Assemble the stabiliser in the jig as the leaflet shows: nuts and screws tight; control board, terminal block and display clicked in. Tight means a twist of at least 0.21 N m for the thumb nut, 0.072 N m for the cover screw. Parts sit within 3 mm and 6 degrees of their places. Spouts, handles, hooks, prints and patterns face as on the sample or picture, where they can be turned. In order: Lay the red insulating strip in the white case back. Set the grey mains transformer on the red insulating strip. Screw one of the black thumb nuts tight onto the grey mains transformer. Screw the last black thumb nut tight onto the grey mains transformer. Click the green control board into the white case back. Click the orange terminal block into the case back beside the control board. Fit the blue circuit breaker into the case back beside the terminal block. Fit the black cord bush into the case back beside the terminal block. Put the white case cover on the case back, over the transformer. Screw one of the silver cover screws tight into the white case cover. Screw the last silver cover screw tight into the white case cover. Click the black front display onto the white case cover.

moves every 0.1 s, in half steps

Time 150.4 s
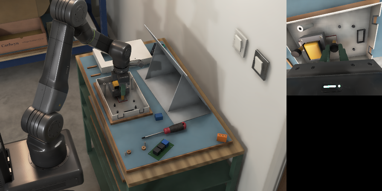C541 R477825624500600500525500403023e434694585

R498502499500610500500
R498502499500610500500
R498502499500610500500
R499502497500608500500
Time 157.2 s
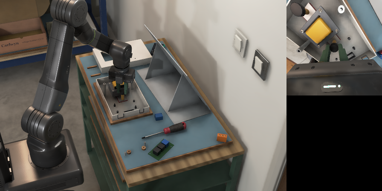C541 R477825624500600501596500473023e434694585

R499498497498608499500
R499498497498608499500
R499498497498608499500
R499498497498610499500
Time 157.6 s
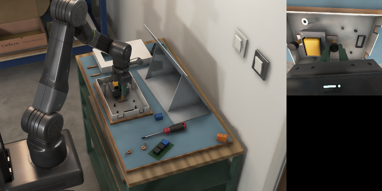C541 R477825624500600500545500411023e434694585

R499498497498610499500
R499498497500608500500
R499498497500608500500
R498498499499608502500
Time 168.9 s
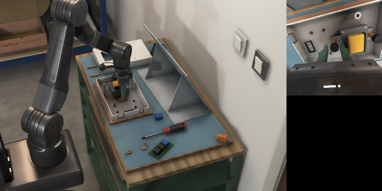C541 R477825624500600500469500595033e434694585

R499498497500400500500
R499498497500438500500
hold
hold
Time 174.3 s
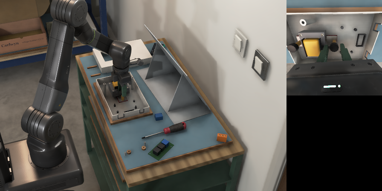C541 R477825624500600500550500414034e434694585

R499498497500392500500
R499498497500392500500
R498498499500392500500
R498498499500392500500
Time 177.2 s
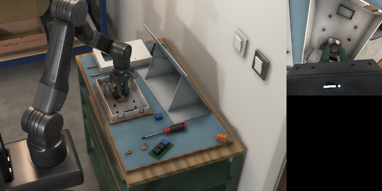C541 R477825624500600500423500436023e434694585

R499498497500614500500
R499498497498614499500
R498498499498612499500
R498498499500604500500
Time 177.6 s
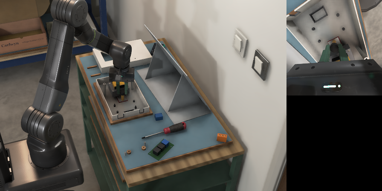C541 R477825624500600499401500513023e434694585

R499498497500568500500
hold
hold
R500498500501504498500
hold
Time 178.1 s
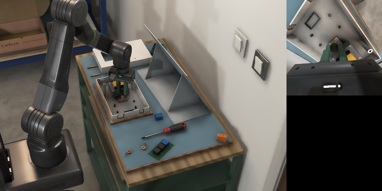C541 R477825624500600499405500532021e434694585

hold
R500498500500502500511
hold
hold
hold
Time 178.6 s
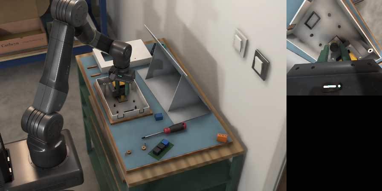C541 R477825624500600499405500532032e434694585

R499496497
R499478494
R502458489501498498500
R514446469501488498500
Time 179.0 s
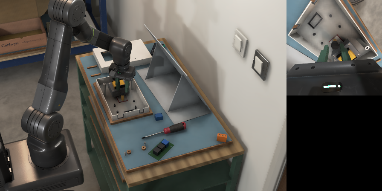C541 R477819623500600500405500531032e432692582

R529446444500476500540
R542464425499466502540
R549488412499460502540
R549498408500458500540
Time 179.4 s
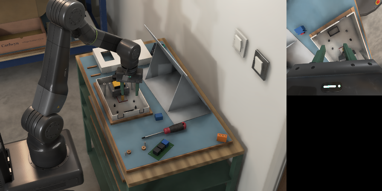C541 R486813608500600500400500508051e433688571

R549498408500458500540
R549500408500458500522
R549500408500458500500
R549500408498458499500
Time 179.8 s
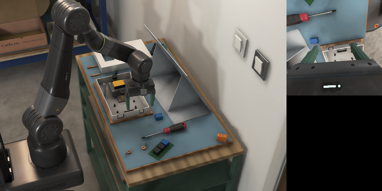C541 R498813585499600500404499472093e438687563

R552500407498458499500
R551500409498458499500
R551498409500458500500
R549498408500456500500
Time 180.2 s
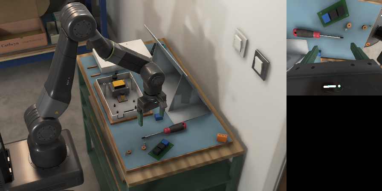C541 R508813567499600500416500446093e445688556

R548502409498458499500
R542514422498464499500
R536528437498470499500
R521544463498482499500
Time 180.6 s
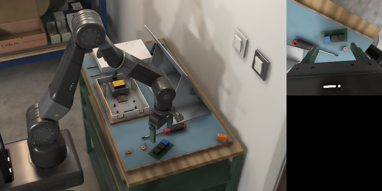C541 R519817549500600500435500424093e454691550

R505554489
R497542501
R497522501
R497508501
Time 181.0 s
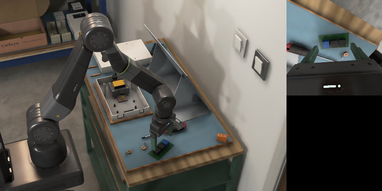C541 R519825548500600499436499423093e460695551

R497504501
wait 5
R497500501
hold
R497498501
hold
hold
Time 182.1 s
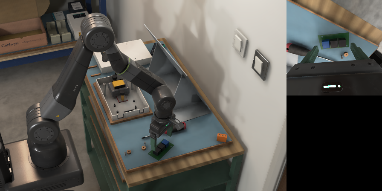C541 R519826549500600499436499423093e461695551

R497514501503498499500
R497532501
R498540499
R500538500
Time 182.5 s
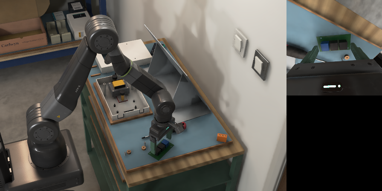C541 R519832549500600501436500423093e465698552

R499528502
R497518501
hold
hold
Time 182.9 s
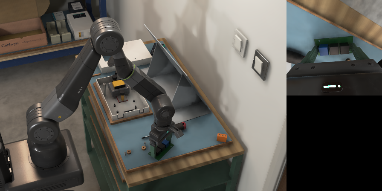C541 R519837549500600501436500423093e468700553

R498498499500500500460
R498500499500500500460
R497500501500500500460
R497498501500500500460
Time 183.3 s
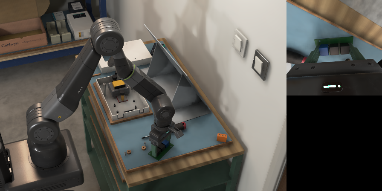C541 R519837549500600501436500423079e468700553

R499498502500500500490
R500498500500500500490
R498498499500500500490
hold
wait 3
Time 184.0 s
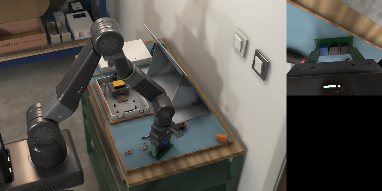C541 R519837549500600501436500423079e468700553

R499476502
R498452503
R490428515500502500500
R480418530500508500500
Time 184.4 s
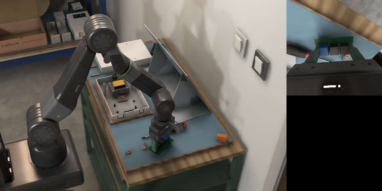C541 R518827550500600501436500423079e461695552

R463436557500514500500
R450464580500518500500
R446486592500522500500
R444496592500522500500
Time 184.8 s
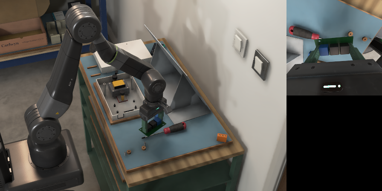C541 R509818566500600500426500433079e448689557

R442498591500522500500
R444498592502522501500
R442500594502522501500
R442500594500524500500
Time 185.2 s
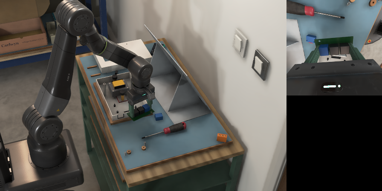C541 R496818587500600500416500446079e441688565

R444500592500524500500
R445502591502522501500
R449510584503520499500
R457522573503518499500
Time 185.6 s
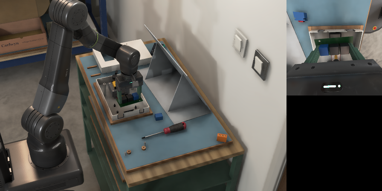C541 R484819607500600499408500461079e435689573

R475542543502510501500
R490556515
R499546502
R499524497
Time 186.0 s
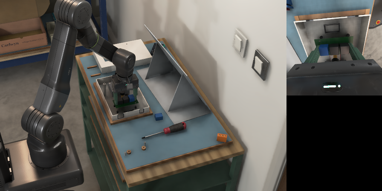C541 R481829613500600500406500466079e438694582

R499510497
R499504497
hold
hold
hold
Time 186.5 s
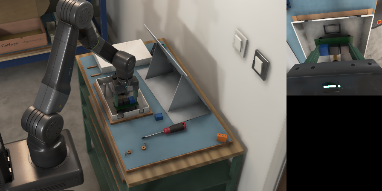C541 R481831613500600500406500466079e439695583

hold
hold
R499498497
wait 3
R499506497500502500500
R499512497
R499512497
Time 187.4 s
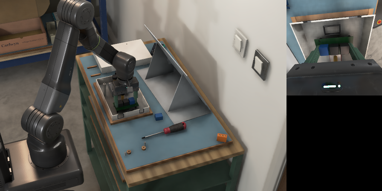C541 R481832613500600500406500466079e440696584

R498510499
R498506499
hold
hold
R499508497
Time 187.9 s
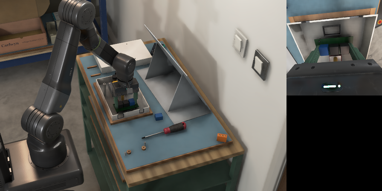C541 R481834613500600500406500466079e440696585

R499516497
R499524497
R498528499
R499528497
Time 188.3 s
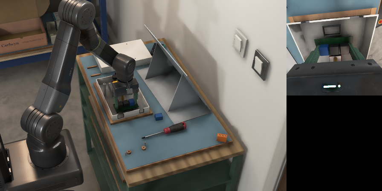C541 R481834613500600501406500466079e441697586

hold
hold
R499520497
R499510497
R499502497
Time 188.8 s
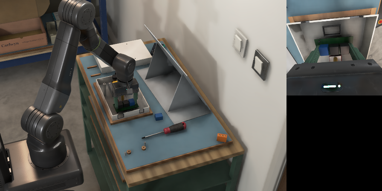C541 R481834613500600501406500466079e440697585

R499496497
R499494497
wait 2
R498496499
R498498499498500499510
R499500497498500499509
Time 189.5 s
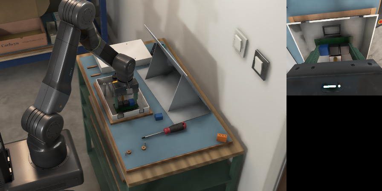C541 R481834613500600501406501466079e440696585

hold
hold
hold
R498498499
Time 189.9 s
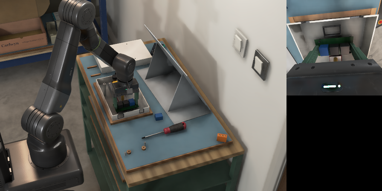C541 R481834613500600500406500466088e440696585

R498494499
R498478499
R502458497
R508434491502498501500
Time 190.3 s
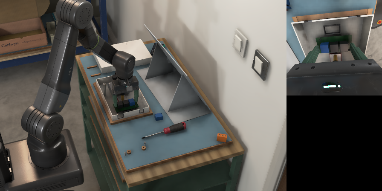C541 R481831613501600500406501466088e438694582

R518422481502494501460
R541444458503484499460
R566474439504476498460
R578490432506472499500
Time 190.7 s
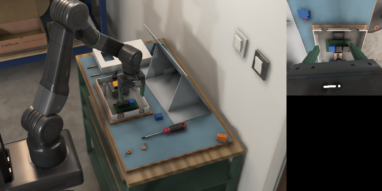C541 R490817605501600502410502456088e437689571

R581490432504472498500
R581490432505472496466
R580492434505472496500
R580492436505472496500
